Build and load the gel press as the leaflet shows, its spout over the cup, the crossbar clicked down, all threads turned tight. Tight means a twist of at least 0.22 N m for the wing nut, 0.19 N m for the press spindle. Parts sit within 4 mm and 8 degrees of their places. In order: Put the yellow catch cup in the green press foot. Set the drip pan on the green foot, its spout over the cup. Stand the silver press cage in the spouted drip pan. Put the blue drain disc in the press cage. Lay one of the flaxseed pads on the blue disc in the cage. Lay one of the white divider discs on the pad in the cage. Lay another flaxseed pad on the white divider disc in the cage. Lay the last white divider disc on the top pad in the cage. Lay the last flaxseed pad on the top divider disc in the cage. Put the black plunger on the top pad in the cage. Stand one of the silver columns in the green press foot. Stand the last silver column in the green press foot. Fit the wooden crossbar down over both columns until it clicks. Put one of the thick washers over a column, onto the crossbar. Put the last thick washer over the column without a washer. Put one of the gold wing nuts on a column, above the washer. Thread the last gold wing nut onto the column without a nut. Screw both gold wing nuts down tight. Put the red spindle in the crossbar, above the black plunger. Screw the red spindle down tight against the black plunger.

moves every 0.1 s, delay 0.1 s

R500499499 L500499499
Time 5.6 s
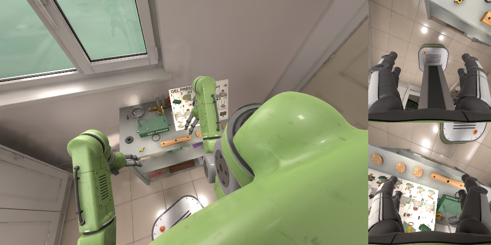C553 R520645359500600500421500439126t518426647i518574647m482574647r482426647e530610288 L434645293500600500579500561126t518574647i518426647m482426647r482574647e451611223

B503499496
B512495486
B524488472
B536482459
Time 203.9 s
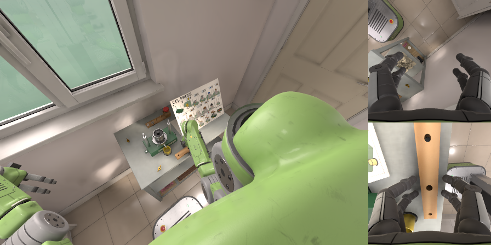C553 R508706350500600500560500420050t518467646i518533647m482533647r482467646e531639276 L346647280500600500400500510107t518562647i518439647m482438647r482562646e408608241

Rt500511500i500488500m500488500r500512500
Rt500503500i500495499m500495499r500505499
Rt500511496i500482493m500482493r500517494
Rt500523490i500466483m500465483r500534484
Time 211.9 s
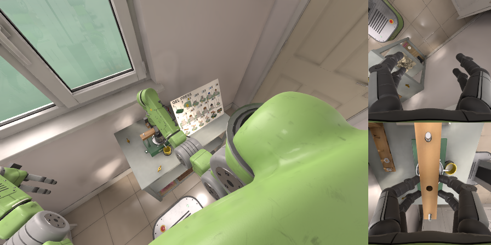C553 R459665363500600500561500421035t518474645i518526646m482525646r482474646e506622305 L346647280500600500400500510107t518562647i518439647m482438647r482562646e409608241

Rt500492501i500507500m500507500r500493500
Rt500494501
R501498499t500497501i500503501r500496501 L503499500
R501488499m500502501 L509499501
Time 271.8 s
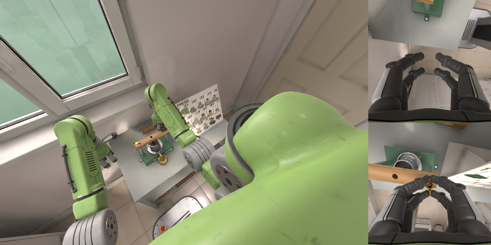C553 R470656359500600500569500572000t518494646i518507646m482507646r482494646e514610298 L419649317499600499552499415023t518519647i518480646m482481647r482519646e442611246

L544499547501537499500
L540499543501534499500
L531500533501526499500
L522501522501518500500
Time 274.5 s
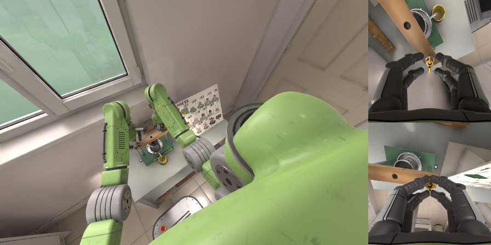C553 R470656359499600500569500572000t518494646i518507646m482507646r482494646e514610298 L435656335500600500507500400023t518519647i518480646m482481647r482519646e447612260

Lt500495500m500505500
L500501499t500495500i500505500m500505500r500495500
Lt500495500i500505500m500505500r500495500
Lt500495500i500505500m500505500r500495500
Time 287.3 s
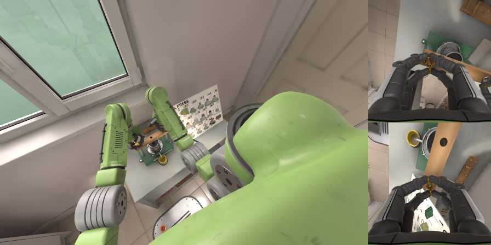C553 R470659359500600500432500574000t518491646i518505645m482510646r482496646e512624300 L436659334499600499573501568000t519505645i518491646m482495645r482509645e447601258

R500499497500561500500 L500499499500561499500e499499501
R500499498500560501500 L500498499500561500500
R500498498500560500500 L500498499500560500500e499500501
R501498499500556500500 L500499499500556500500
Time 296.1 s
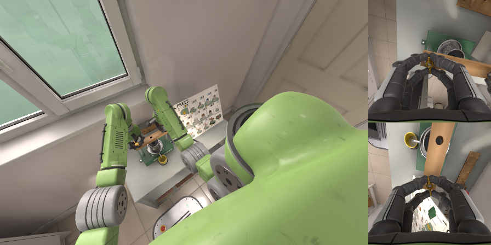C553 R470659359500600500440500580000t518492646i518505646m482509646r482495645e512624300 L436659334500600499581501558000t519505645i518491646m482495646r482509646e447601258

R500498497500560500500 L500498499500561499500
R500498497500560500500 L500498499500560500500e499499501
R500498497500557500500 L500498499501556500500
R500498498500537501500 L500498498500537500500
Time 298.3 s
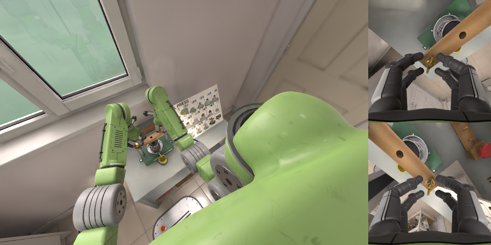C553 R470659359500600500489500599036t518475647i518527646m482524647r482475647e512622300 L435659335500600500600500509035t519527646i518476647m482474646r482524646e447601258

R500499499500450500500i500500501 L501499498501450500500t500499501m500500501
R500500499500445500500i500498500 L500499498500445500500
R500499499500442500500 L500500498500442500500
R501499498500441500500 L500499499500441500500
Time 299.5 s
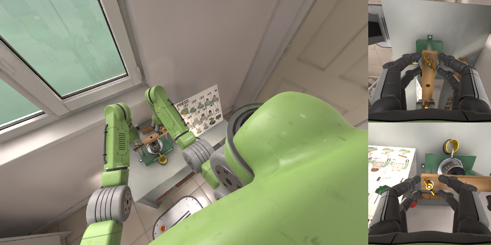C553 R470659359500600500439500421035t518475647i518526646m482526647r482474647e514611298 L435659334500600500423500564034t519525647i518475647m482474647r482525646e447614260

R500499498500440500500 L500499499500441500500
R500500498500440500500e500494500 L500500499500441500500
R500499499500440500500e500498500 L500499499500441500500e499505503
R500499499500440500500e499501501 L500500499500441500500e499500502
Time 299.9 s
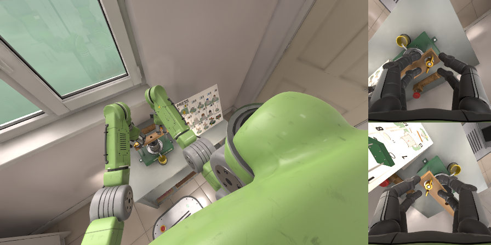C553 R470658359500600500519500402035t518475647i518526646m482526647r482474647e514608297 L436658334500600500401500486034t519525647i518475647m482474647r482525646e447616261

R500498499501440500500 L500499499500440500500
R500500498501441500500 L500500498500441500500
R500499499500441500500e499502501 L500499498500441500500e499504502
R501499499500441500500 L500499498500441500500
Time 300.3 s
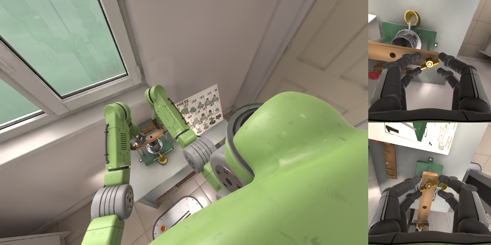C553 R470658359500600500586500449035t518475647i518526646m482526647r482474647e514607297 L435658335500600500445500417034t519525647i518475647m482474647r482525646e447617261

R500499499500440500500 L500500499500441500500
R500499499500440500500 L500498499500441500500e499504503
R500499498500440500500 L500499499500441500500
R500499498500441500500e500494500 L500499498500441501500e500500500
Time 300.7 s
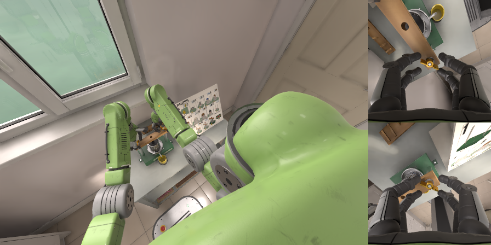C553 R470658359500600500591500541035t518475647i518526646m482526647r482474647e515604297 L435658334500600499535499406034t519525647i518475647m482475647r482525646e446620262

R500500498500442500500e499515502 L501500498500442500500e500498500
R500499499501449501500 L500499498501450500500
R501500499500458500500 L500500499501458500500
R500498499500464500500e500485500 L500498499500463501500
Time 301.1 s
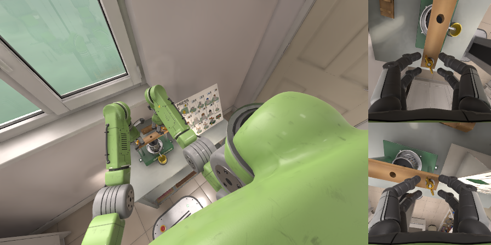C553 R470657359500600500551500586035t518475647i518526646m482526647r482474647e515606297 L435658335500600500583500444034t519525647i518475647m482475647r482525646e446620262

R500499498500474500500e501483499 L500499499500474500500e499503502
R500499498
L500500498500498500500
hold
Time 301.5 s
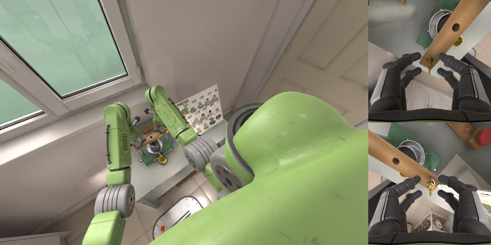C553 R470658359500600500530500595035t518475647i518526646m482526647r482474647e515603296 L435658335500600500594500465034t519525647i518475647m482475647r482525646e446621262

hold
hold
R500499499500501500500t500504500i500497500m500496500r500504500 L500499499500501500500t500496500i500504500m500504500r500497500
Rt500505500i500495500m500495500r500505500 L500499499500502500500t500494500i500505500m500505500r500495500
Rt500505500m500495500r500505500 L500499498500501500500i500505500m500505500
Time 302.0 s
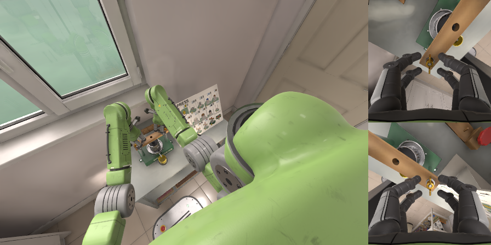C553 R470658359500600500531500595030t518478647i518523646m482523647r482477647e515603297 L435658335500600499593500463028t519522647i518478647m482477647r482523646e446621263

R500499499500499500500t500505500i500496500m500495500r500505500 L500499498500499500500t500494500i500505500m500505500r500495500
R500499499500500500500t500505500i500496500m500495500r500505500 Lt500494500i500505500m500505500r500495500
R500499499500502500500t500505500i500496500m500495500r500505500 L500499499501501500500t500494500i500505500m500505500
R500499498500503500500t500505500i500496500m500494500r500505500 L500499499501503500500t500494500i500505500m500506500r500495500
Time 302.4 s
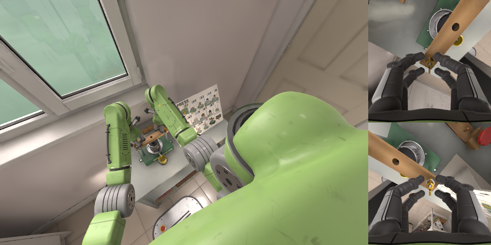C553 R470658359500600500531501595019t518484647i518519646m482517647r482483647e515603297 L435658334500600500593500464015t519515647i518483647m482483647r482518646e446621262

R500499498501503500500t500505500i500496500m500494500r500505500e499505501 L500500498500504500500t500495500i500505500m500506500r500495500
R500499498501504500500t500505500i500496500m500494500r500505500e499507501 L500499498500505500500t500495500i500505500m500506500r500495500
R500500499500507500500t500505500i500496500m500494500r500505500e499507502 L500499498500508500500t500495500i500505500m500506500r500495500
R500499499500515500500t500505500i500496500m500494500r500505500 L500499499500515500500t500495500i500506500m500506500r500495500
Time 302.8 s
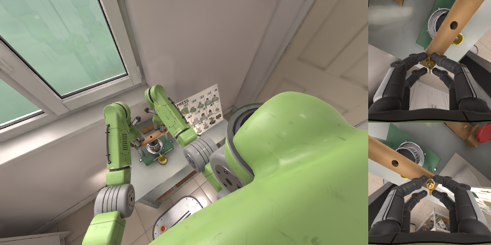C553 R470657359500600500537500593008t518490647i518514646m482511647r482488647e515604297 L435657334500600500590500456004t519508647i518489647m482490647r482512647e446620262

R501499499500525500500t500505500i500496500m500499499r500506500 L500500499500524500500t500496500i500506500m500506500r500495500
R500500498500539500500t500500499i500495500m500500499r500506500 L500500499500539500500t500496498i500507497m500506497r500495498
R500500498500552500500i500495500 L500500498500552500500t500488493i500518490m500516491r500483491
R500500499500559500500i500495500r500500499 L500500499500559500500t500480488i500529482m500526483r500472483
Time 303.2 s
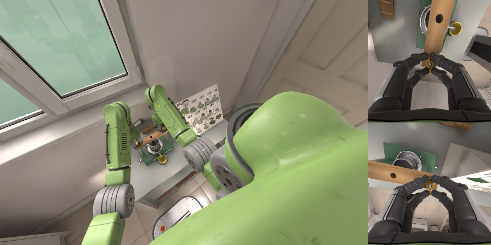C553 R470657359500600500578500562003t518490647i518509647m482512647r482494647e515607297 L435658335500600500557500418000t519506647i518490647m482494646r482510646e447619262

R501499499500561500500t500501500i500495500 L500499499500560500500t499478487i500532480m500528482r500470482
R501499499500561500500t500506498i500494497m500491497r500508497 L500499499500561500500i500531481
R500500498500560500500t500515493i500484491m500480491r500521490 L500499499500560500500
R500500498500560500500t500523488i500474483m500470483r500531482 L500499499500560500500
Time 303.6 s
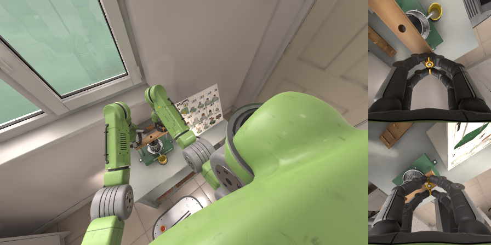C553 R470658359500600500598500481000t518490647i518505646m482510647r482495646e514612298 L436658335500600500475500403000t519505646i518491646m482495645r482509645e447616261

R501499499500561500500t500524487i500473483m500469482r500532480 L500499499500561500500
R501499499500561500500t500523487m500470482r500531480 L500499499500561500500
R501499498500560500500 L500499499500560500500
R501499498500560500500i500473483 L500499498500560500500
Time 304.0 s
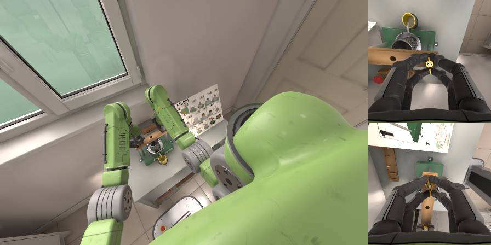C553 R470658359499600500541500409000t518491646i518505645m482509646r482495646e514616299 L436658334500600500406500465000t519505646i518491646m482495645r482509645e447613260

R501499498500560500500e499503503 L500499498500560500500
R502499498500561500500 L500499499500561500500
R502499497500561500500 L500499499501561500500
R501499497499561500500 L500498498501561500500
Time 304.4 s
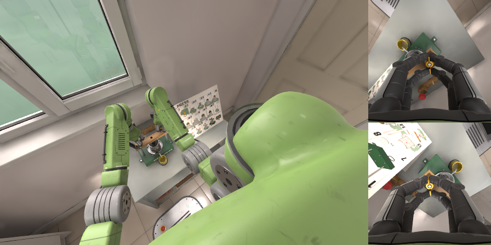C553 R470659359499600501468501405000t518491646i518505645m482509646r482495646e513621299 L436660334500600500408500538000t519505646i518491646m482495645r482509645e447610259

R501499497499561500500 L500498498500560500500
R501499497499560500500 L500499499500560500500
R501499497500560500500 L500499498501560500500
R501499497500560500500 L500499498501561500500
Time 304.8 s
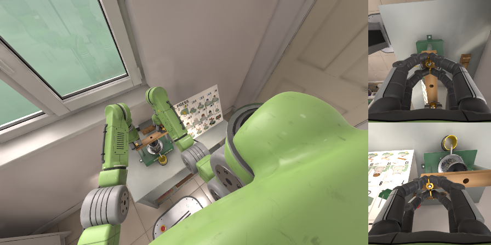C553 R470659359500600500407500462000t518492646i518505645m482509646r482496646e512625300 L436660334500600500468500595000t518505646i518491646m482495645r482508645e447606258

R501499497499561500500 L500499498500561500500
R500499497499561500500 L500499499500561500500
R500499497500560500500 L500499499500560500500
R500499497500560500500 L500499498501560500500
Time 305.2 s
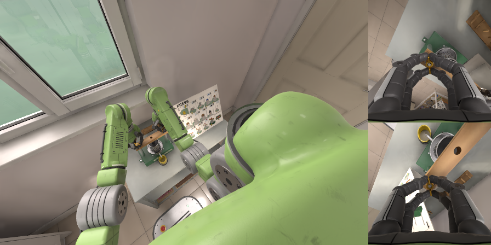C553 R470659359500600500411500546000t518492646i518505646m482510646r482496646e512625301 L436660334500600499551501586000t518505646i518491646m482495645r482509645e447603258

R500499497500560500500 L500499498500560500500
R500499497499560501500 L500499499500561499500e499495501
R500499497500560501500 L500499499500561499500
R500499497500561500500 L500499498500560500500e499498501
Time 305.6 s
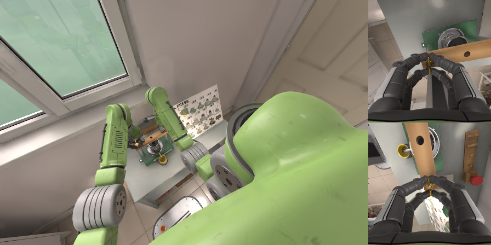C553 R470659359500600500476500597000t518492646i518506646m482510646r482496646e512625301 L436660334500600500598500518000t518505646i518491646m482495645r482509645e447600258

R499499498500557500500 L500499499500556500500i500532480m500527483e500502501
R500499498500537500500 L500499499500537500500
hold
L500499499500503500500
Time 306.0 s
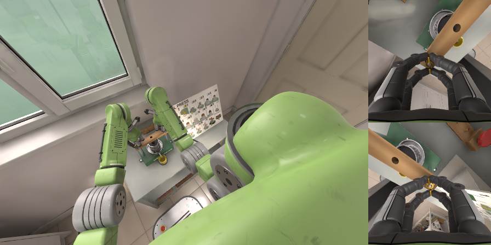C553 R470659359500600500530500595000t518492646i518506646m482510646r482496646e512624301 L436659334500600500594500465000t518505646i518491646m482495645r482509645e447600258

R500499498500500501500
Re501491499
Re500491499
hold
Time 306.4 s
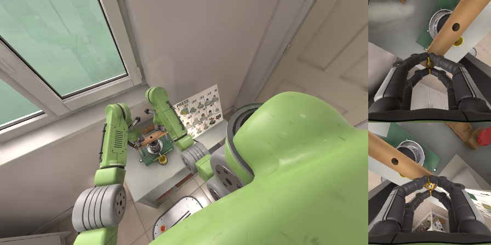C553 R470659359500600500530500595000t518492646i518506646m482510646r482496646e512624301 L436659334500600500593500464000t519505646i518491646m482495645r482509645e447600258

Lt500479487m499526484
Rt501516491i500479488m500477487r500524485e500491499 Lt500484491i500525486m500520489r500478488
R500499498500498500500t500506498i500492497m500491497r500509496 L500499499500498500500t500494498i500509497m500507497r500492497
R500499498500497500500t500499500i500501500m500501500r500499500 L500499499500497500500t500501500i500499500m500499500r500501500
R500499499500497500500t500498500r500499500 L500499499500497500500t500501500i500499500m500499500r500501500
R500499499500497500500t500498500i500501500m500501500r500499500 L500499499500497500500t500501499i500498499m500499499r500502499
R500499499500494500500t500498500i500501500m500502500r500498500 L500499499500494500500t500501499i500498499m500499499r500502499
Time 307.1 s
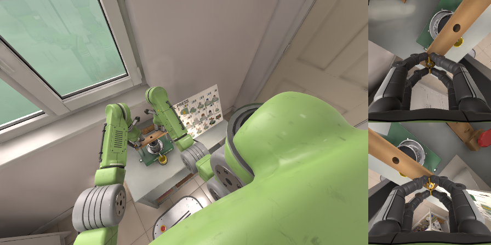C553 R470659359500600500527500596002t518490646i518508646m482512647r482494647e512624301 L435659335500600500595500468002t519507647i518489647m482492646r482510646e447600258

R500500498500491500500t500495500i500506500m500505500r500493500 L500500499500491500500t500506500i500495500m500495500r500506500
R500500499500486500500t500489500i500513499m500511499r500484499 L500500498500486500500t500514499i500489500m500487500r500512501
R500499499500480500500t500486500i500519499m500513500r500481500 L500499498500480500500t500519499i500486500m500482500r500515501
R500498499500472500500t500490500i500513500m500509500r500487500 L500499498500473500500t500512500i500490501m500487501r500511501
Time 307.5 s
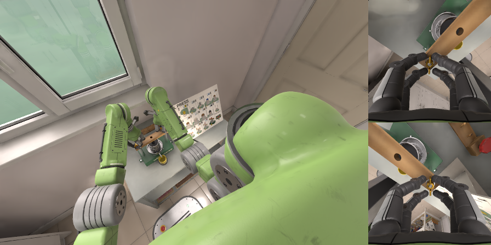C553 R470659359500600500511500599019t518482646i518517646m482518646r482484646e512623301 L436659334500600500599500483019t519517646i518482646m482484646r482518646e447601258

R500499498501465500500i500506501 L500499499500466500500r500505501
R500499498500457500500m500502500 L500499499500457500500t500500501
R500499499500451500500 L500499499501450500500i500499500
R501499499500446500500 L500500498500445500500
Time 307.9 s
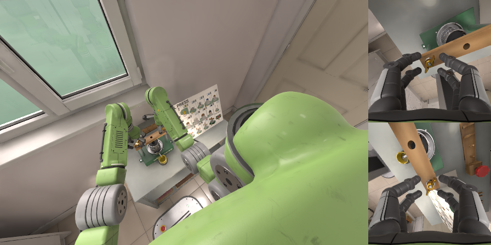C553 R470659359500600500451500587035t518475646i518526647m482525647r482474646e512621300 L435659335500600500590500544035t519526647i518475647m482474647r482526647e447604259

R501500499500443500500 L500500498500442500500
R500499499500442500500 L500499499500441501500
R500499499500442500500 L500500498500440501500
R500499498500442500500 L500499499500440500500
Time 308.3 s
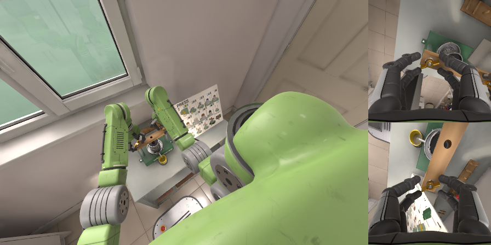C553 R470659359500600500406500534035t518475646i518526647m482526647r482474646e513617299 L435659334500600500538500592036t519526647i518474647m482474647r482526647e447608259

R500499498500442500500 L500499499501440500500
R500499499501442500500 L500499499500441500500
R500499499501442500500 L501500498500441500500
R500499499500443500500 L500499499500441500500
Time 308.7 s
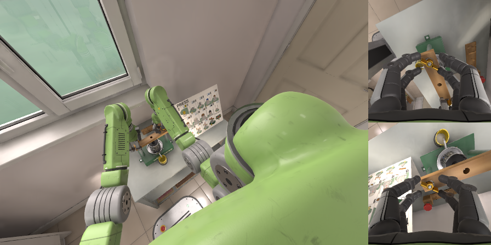C553 R470659359500600500411500453035t518475646i518526647m482526647r482474646e514614298 L435659334500600500456500590036t519526647i518474647m482474647r482526647e447612260

R500499498500443500500 L500499499500440500500
R500499499500442500500 L500499499500440500500
R500499499500442500500 L500500498500441500500
R500499499500442500500 L500499499500441500500
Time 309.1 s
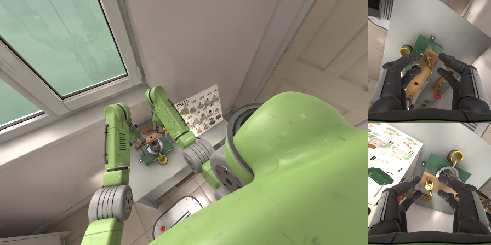C553 R470659359500600500474500404035t518475646i518526647m482526647r482474646e514610298 L435659334500600500404500526036t519526647i518474647m482474647r482526647e447616260

R500500498500442500500e500497500 L500500499500441500500e499505503
R500499498501442500500 L500499499500440500500
R500499499501443500500e500501500 L500500498500440500500e499502502
R500498499500442500500 L500499498500440500500
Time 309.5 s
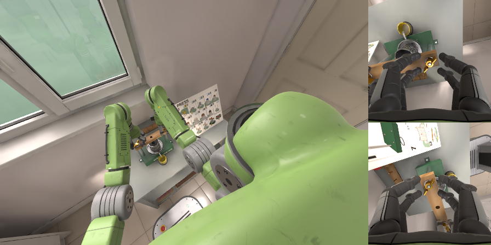C553 R470658359500600500561500421035t518475646i518526647m482526647r482474646e514608297 L435659335500600500423500437036t519526647i518474647m482474647r482526647e447618261

R500499498500442500500e499502502 L500500498500441500500e499501501
R500499498500442500500 L500499499500441500500
R500500499500442500500e500501501 L500499499500441500500e499501502
R501499499500442500500e499502501 L500499499500440500500e499499501
